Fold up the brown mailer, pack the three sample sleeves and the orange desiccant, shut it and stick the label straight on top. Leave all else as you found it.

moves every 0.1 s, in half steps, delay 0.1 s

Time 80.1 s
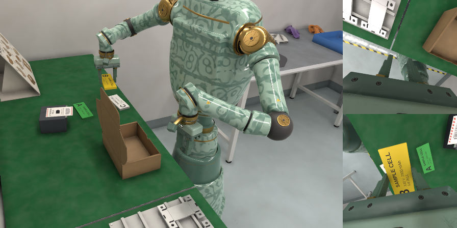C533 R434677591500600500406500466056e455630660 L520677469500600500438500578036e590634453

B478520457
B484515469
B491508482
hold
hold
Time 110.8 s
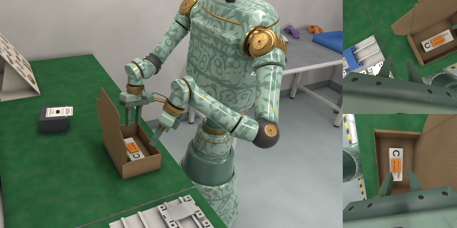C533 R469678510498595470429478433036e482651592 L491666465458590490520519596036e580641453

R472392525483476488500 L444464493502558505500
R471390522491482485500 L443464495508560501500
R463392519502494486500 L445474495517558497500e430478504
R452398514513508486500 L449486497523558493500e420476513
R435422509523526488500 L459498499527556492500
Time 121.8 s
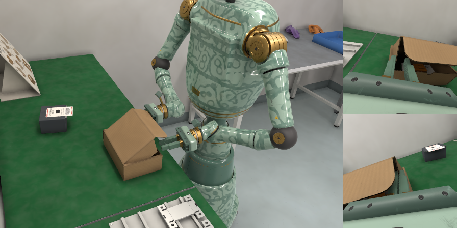C533 R464691535409504458459508591002e493663622 L500692491408518465465501594022e606656472

L515506511507500459500e495492487
L509500510508504462500e488492482
L505498509509508465540
L506498507509512465540
L505496509511516465540
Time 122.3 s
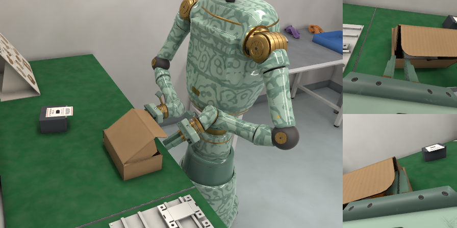C533 R464691535409504458459508591002e493663622 L504694494421553470469507595024e605653468

L507494510513518466540
L507492510512520468532
L506488511514522469500
L505484509516522470500
L504476506517522472500
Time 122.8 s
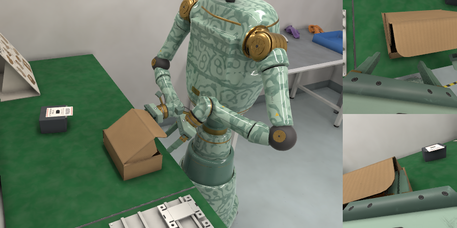C533 R464691535409504458459508591002e493663622 L506692497438577490488503599096e598648459

L500470504518522475500
L492464499520520480500e462454462
L475460487521518483500e462454463
L456458470522514484500
L435460458525508487500
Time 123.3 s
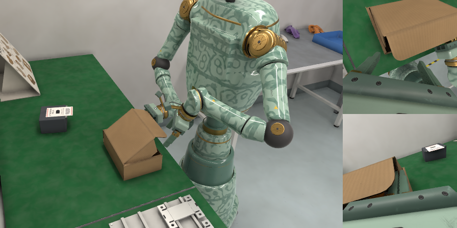C533 R464691535409504458459508591002e493663622 L504683497456588516508486599096e589637449

L413470459530508491500
L402484465530508496500
L402504470529506498500
L408524475527504499500
L416536478523504502500
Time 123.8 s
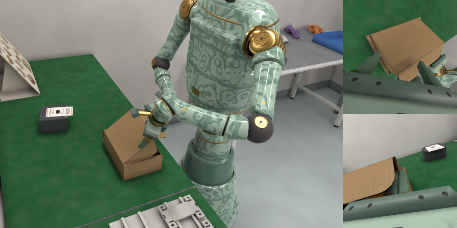C533 R464691535409504458459508591002e494663622 L481677487465583543515460590096e571634449

L422542479520502504500
L429546482517500505500
L446548494514498504500
L468550512507498503500
L483552523
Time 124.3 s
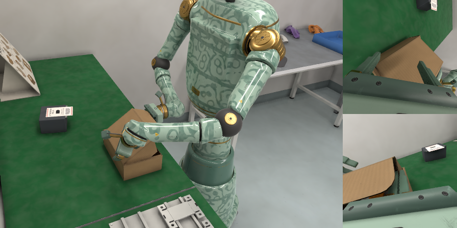C533 R464691535409504458459508591002e494663622 L460688483464571560519442579096e551638461

L489554526
R500500500500500500520 L490544522
L495522511
hold
L502502501
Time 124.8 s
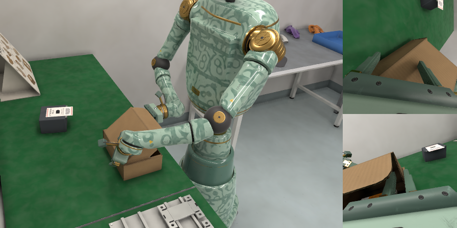C533 R464691535409504458458508591022e493663622 L457700488463571561519442579096e545642469

R507498505500496500500 L504500502498500499500
R522496514506486501500 L508496506
R533496523511478500500 L514492508
R538494528513476499500 L517492510
R539502526518472495500 L516494507
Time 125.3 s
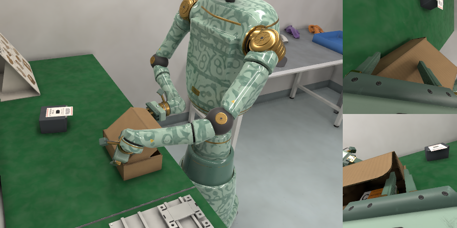C533 R468691538414506450450504587022e491661628 L458698489463571560518442579096e548642467

R541522525527466483500e455462543
R545532522535460474478e441450540
R543518512536454472500e433440532
R543498502534450473500e429430521
R548482495533446475500e428422510
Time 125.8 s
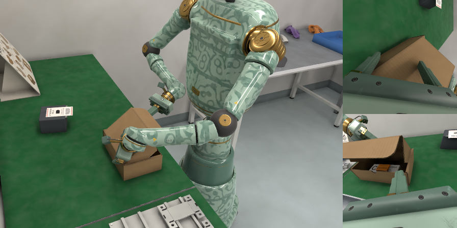C533 R480695544438535429424495564000e478650639 L460697490463571560518442579096e550643466

R553468484527444479500e431420493
R556452468520442485500e434424471
R548438447509454495500e446442448
R525432424491482505500e474486434
R502432411479510508500e506530433
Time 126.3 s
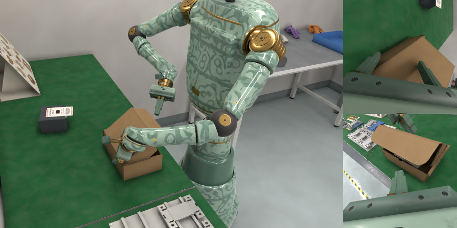C533 R493685537483557420402499520000e461631635 L460697490463571560518442579096e550643466

R485432419468534508500e533564440
R477444442468542503500e544568454
R486468472481526503500e530540476
hold
hold
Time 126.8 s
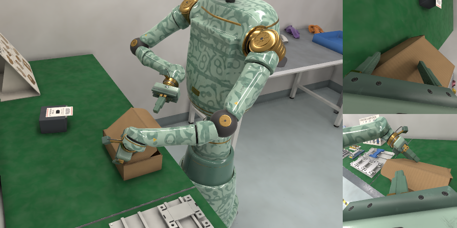C533 R491670519462538416409500541000e466643621 L460697490463571560518442579096e550643466

hold
hold
R500528485500498500500 L508502497498498499500
R500556471498494499500 L511500494498494499500
R493560475490496502500e509512489 L509500495
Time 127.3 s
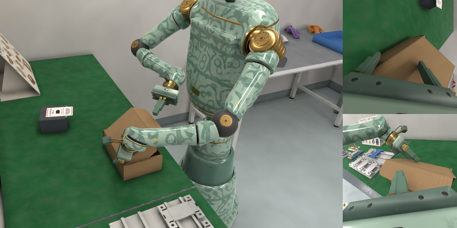C533 R491674517462537415409500540000e467643620 L460697489462571559516442580096e551643466

R484550486483498508500e513514499
R479540488482498507500e513514501
R473532488482500505500e510510498
R473524488484500506500
R474518489489500506500
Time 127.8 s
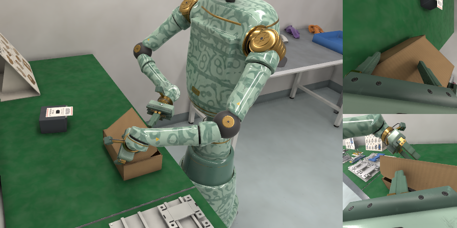C533 R485686512463522410408501538000e470647619 L461697489462571559516442580096e552643465

R480514491 L500504500
R487514494499502502500 L500506500
R492522499 L500510500
R497532501 L502516501
R504534502 L502518501
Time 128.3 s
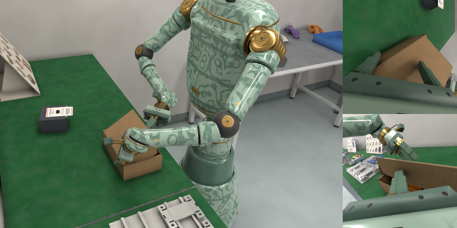C533 R483690511462516409408500538000e472649618 L461698488462571559516443580096e552643465

R507530505 L501518503
R508520506 L501516503
R510512507501502498500e505504498 L503516503
R510504507 L504518502
R508498508 L504522502500500500500
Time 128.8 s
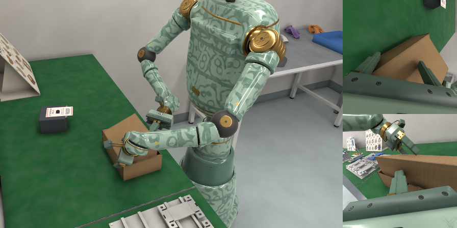C533 R486696513462517409408500539000e475652618 L461701489461571559516442580096e551644467

R508488521 L504524502
R510480537 L504524502
R503466558 L504520502
R486456571500502504540e475468566 L505522502
R448464564502506525500e474464554 L505524502
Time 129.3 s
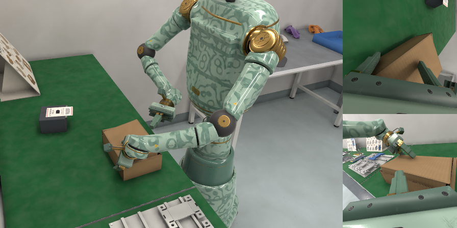C533 R487690523461518409408500539000e474650626 L461704488462571559517442580096e550645469

R410480550508512547500e479470539 L505524502
R395486545513516556500e483474529 L502518501
R396486548514518557500e483472528 L502514501
R395488550521518557500e485472524
R393492549526518555500e486472522 L502510501
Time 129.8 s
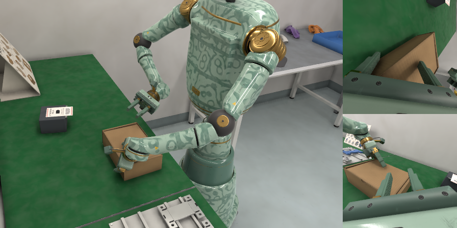C533 R463685538445506416424456547040e468641637 L461707489462570560517441579097e549645470

R394494547531518553500e485470520 L498496499
R394496547537518549500e483470514 L497476497
R392498546540520544500e482468512 L500442489
R393498545543520541500e482468505 L506418481496498498460
R394498543547518536500e482464505 L493418490487498494460
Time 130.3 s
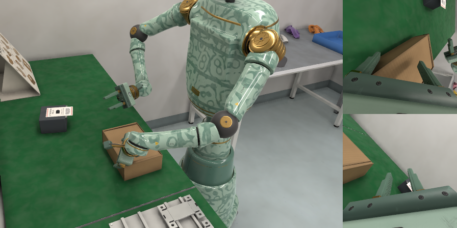C533 R436683550432503427458416536040e463633642 L461701488462571559516442580096e551644466

R394500543548518530500e482464501 L478432506477496488460
R390502546550516524500e479462497 L474450515469492482479
R399500541548514519500e480464496 L479468519468488479500
R441498524530510511500e489478495 L483476519468484479500
R483498508 L485476520468480479500
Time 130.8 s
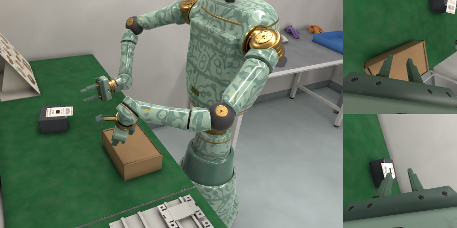C533 R404683563419513443489401494040e458623642 L456684489470588536502463593036e546633461

L486472522469476482500
L486472522468474484500
L486470522467472485500
L488470521468474488500
L495480515481484494500
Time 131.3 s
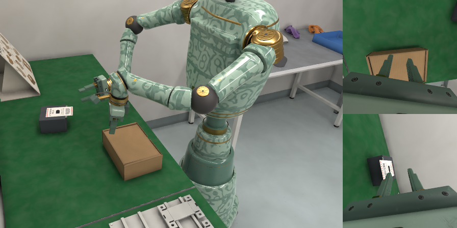C533 R404683563418513444489401493040e458622641 L452677495481598501475494597036e531623468

L499492506
hold
L501498498500500500500
hold
hold
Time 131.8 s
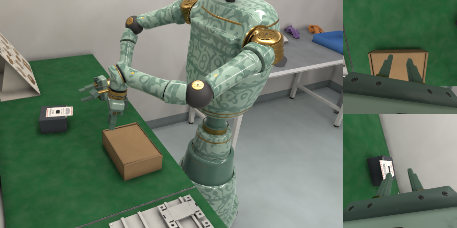C533 R404683563418514444489401493040e458622641 L451675497483598495471500596036e527620471

L502500501
L504500502
L504500502
hold
L502500501
hold
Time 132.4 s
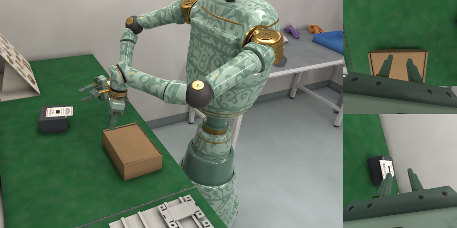C533 R404683563418514444489401493040e458622641 L452675497483598495471500596036e527620471

hold
R494534499
R486568498
R479568493
R474552489
R472532483
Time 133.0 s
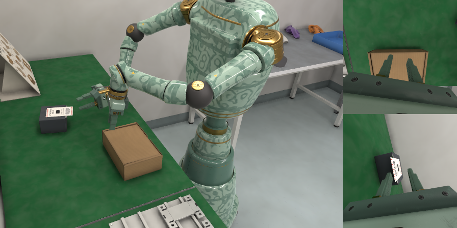C533 R400695562419513443489401493040e460629635 L452675497483598495471500596036e527620471

R471518481503500499500e498510460
R469510480
R471506481
R485502489
R497500497
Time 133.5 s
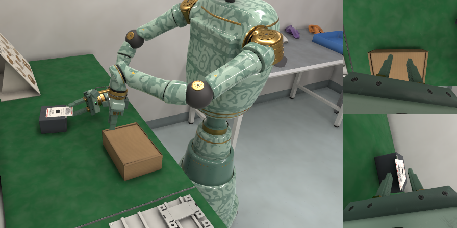C533 R392699557419514444489401492040e460633624 L452675497483598495471500596036e527620471

hold
R502500501500500500460
hold
hold
hold
R500498500
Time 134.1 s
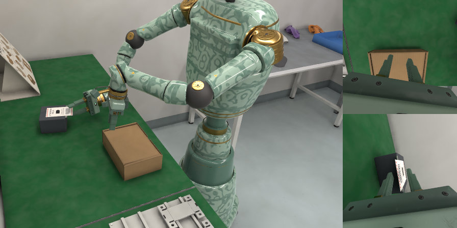C533 R392699557419514444489401492019e460634624 L452675497483598495471500596036e527620471

hold
hold
hold
hold
hold
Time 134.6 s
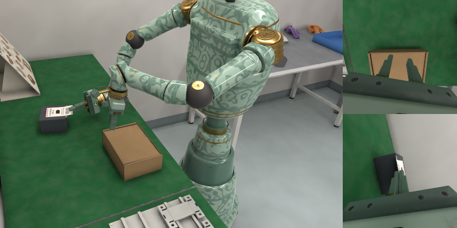C533 R392699557418513444488401494000e460634624 L452675497483598495471500596036e527620471

R500500500
R502492501
R504482502
R507468503
R512456503
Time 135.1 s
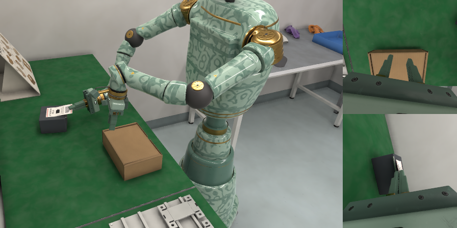C533 R392697557419514444488401493000e460632625 L452675497483598495471500596036e527620471

R512438503e483456534
R516432498499498502500e484452537
R539440476497494507500e492474523
R567454451497490512500e499498502
R585468441497488512500e502510490
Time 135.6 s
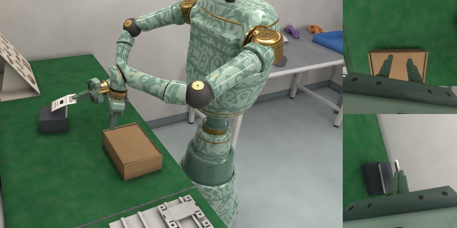C533 R400681554420511441492401493000e456623634 L452675497483598495471500596036e527620471

R591480442496488509500e505516485
R593484443498490505500e505520483
R592482445497490503500e505520478
R594484445497490501500e505520474
R594484445498490499500e507522470
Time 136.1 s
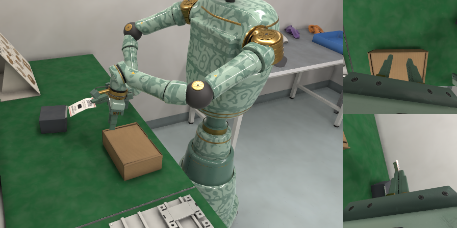C533 R425676538426506434498400494000e457626630 L452675497483598495471500596036e527620471

R594484445499492497500e508524466
R592486444498492495500e511526461
R594490445500492491500e514528458
R595496448502494490500e518530453
R593502447503494488500e522532451
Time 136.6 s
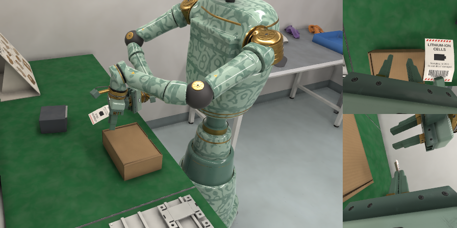C533 R451673523431510428493400494000e460633620 L452675497483598495471500596036e527620471

R595506448504494486500e527534449
R594506450505494483500e530532448
R590510454507494484500e533530451
R556538472504496491500e530528467
R519560491e522522486
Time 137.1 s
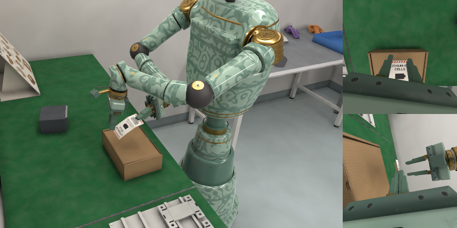C533 R476676509437522426480403488000e468642606 L452675497483598495471500596036e527620471

R502544501
hold
hold
R500500500
hold
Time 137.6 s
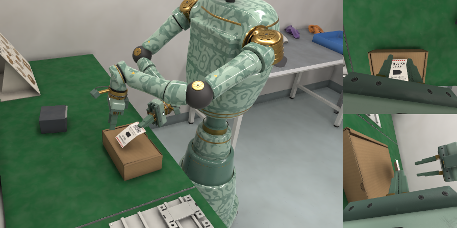C533 R476684509437522425479403488000e471646604 L452675497483598495471500596036e527620471

R500502500 L502504501
R498514504 L505522502
R499530506 L512540503
R503538508 L515548505
R507538505 L515552505500498500500
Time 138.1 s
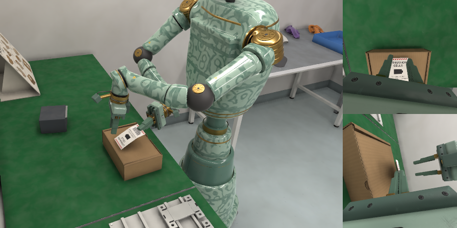C533 R476689510437522425479403488000e472647604 L453681497483598495471500596036e528623471

R509536504 L517566510
R510536507501500498500 L520574513
R507522505 L517560510
L511538505
L505524502
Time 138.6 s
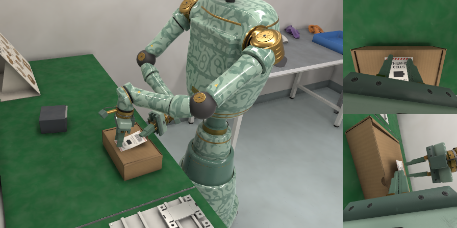C533 R478697511437523425479403488000e476650604 L458697499484598494470500595036e532632474

L502516501
L502512501
R502500501500500500512
hold
hold
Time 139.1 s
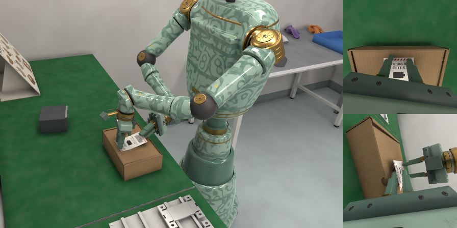C533 R478697511437523426479403488012e476650604 L458700500483598495470500595035e532633474

hold
R505498504
R521498516501496498500e495498507
R535496529501490498500e492496518
R538492538502486496500e486494531
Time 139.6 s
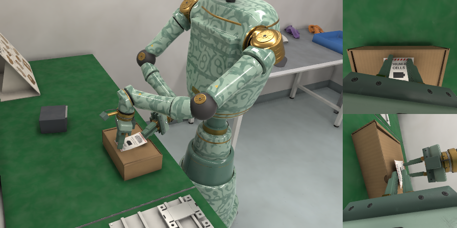C533 R481696513439524424478403487012e476650605 L458700500483598495470500595035e532633474

R533492543502486496500e482490536
R518496528501490498500
R503498508
hold
hold
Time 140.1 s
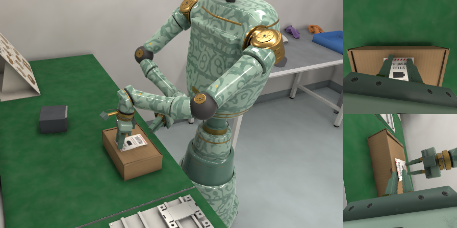C533 R487695520446525419478404484012e473649611 L458700500483598495470500595035e532633474

hold
hold
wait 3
R486488542503492499528 L504496502
R474476583504482495500e443440575 L513484506
R472470599504480495500 L532482521
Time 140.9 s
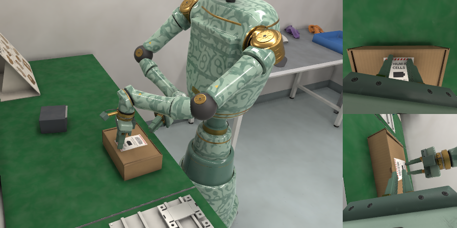C533 R486694523448526419478404483021e470647615 L458700500483598495470500595036e533633474

R477470592504480495500e461430599 L553494532
R488482556e483458569 L545514522
R496494518e498486525 L520526509
L505520502
L502508501
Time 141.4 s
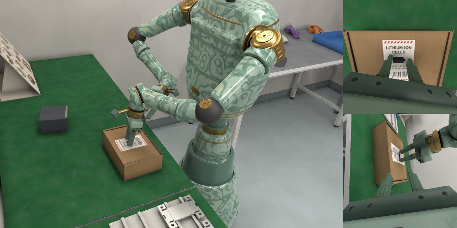C533 R481689541460530413477405477040e461633633 L467700505483598494470500595035e537635471

L505494502
L513482506
L534482517
L556494531
L545514526501500498500
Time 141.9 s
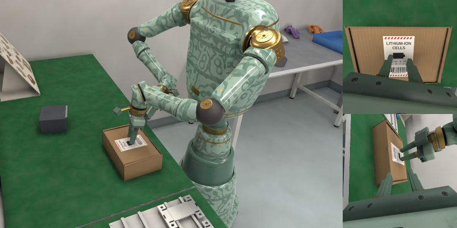C533 R481689541460530413477405477040e462633633 L471698507483598494470500595036e539635469

L521528512
L505522502
L503504499500500500514
L507474494
L514440484
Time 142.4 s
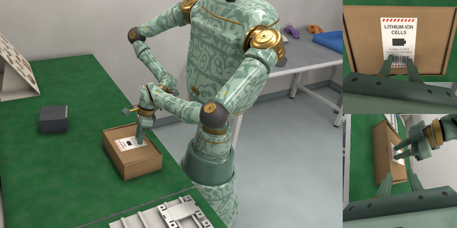C533 R481689541460530413477405477040e462633633 L477700510483598494469500595036e542637468

L524430465
L536440448
L540446439501500498500
L541446437
L540448439
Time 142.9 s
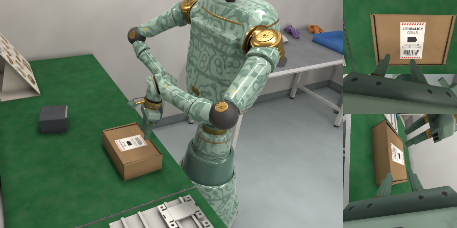C533 R481689541460530413477405477040e462633633 L484685500483598494470500595050e548629456

L540448439
L543446438
L539450441501500498500
L524470465
L507488488
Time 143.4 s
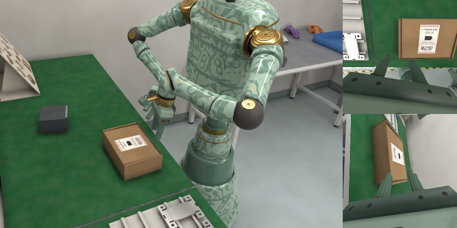C533 R481689541460530413477405477040e462633633 L495671483483598495470500595050e563618444

hold
hold
hold
hold
hold
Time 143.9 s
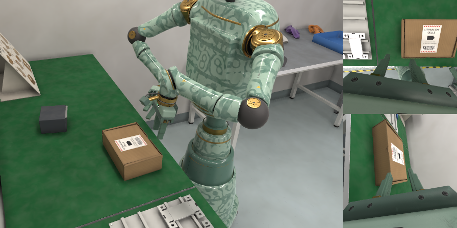C533 R481689541460530413477405477040e462633633 L496669482484599495470500595050e564617443

L500498500
L501498498
hold
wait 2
R486490531500498500510e503488543
R472482560e509472585
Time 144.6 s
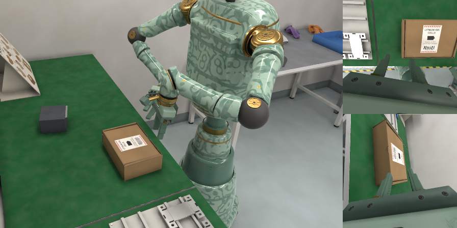C533 R481688542460530413477405477040e462633633 L496669481484599495470500595050e564617443

R467480571e514464592
R468480569e519460587
R466480566e523458582
R466480566
R466480568
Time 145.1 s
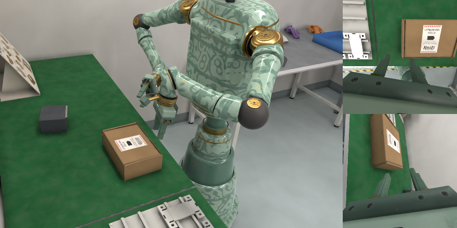C533 R471683561461531413477405477050e466623657 L496669481484599495470500595050e564617443

R470480563e533456563
R483488538
R494496513
hold
hold
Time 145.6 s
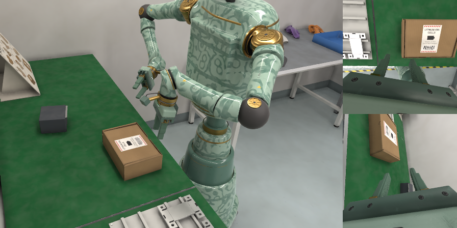C533 R466680572461531413477405477050e471614670 L496669481484599495470500595050e564617443

hold
hold
hold
L500500500
hold
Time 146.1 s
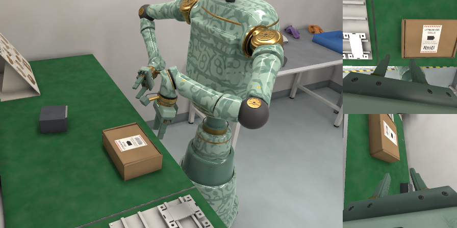C533 R466680572461530413477405477050e471614670 L496669481484599495470500595050e564617443

hold
hold
hold
hold
hold
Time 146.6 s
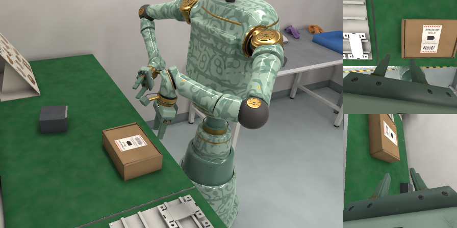C533 R466680572461530413477405477050e471614670 L496669481484599495470500595050e564617443

done
